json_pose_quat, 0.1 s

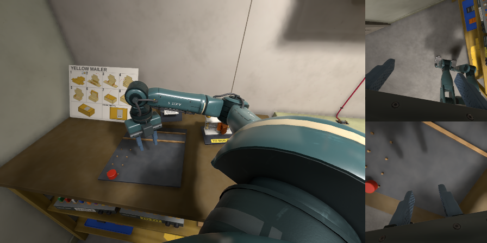R 441 -262 105, -1 0 -100, -27 -96 1, 45. L 403 421 359, 0 0 -100, 0 -100 0, 110. Base. Head -48 37. Camera 88 -65 501, 53 -59 -60, -74 -67 0
{"right": {"position": [0.441, -0.262, 0.105], "rotation": [0.002, 0.991, -0.136, -0.003], "gripper": 0.045}, "left": {"position": [0.403, 0.421, 0.359], "rotation": [0.000, -1.000, 0.000, 0.000], "gripper": 0.110}, "base": [0.000, 0.000, 0.000], "head": [-0.838, 0.645]}

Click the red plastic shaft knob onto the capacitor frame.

{"right": {"position": [0.456, -0.217, 0.097], "rotation": [0.003, 1.000, 0.008, -0.002]}, "left": {"position": [0.402, 0.421, 0.359]}}
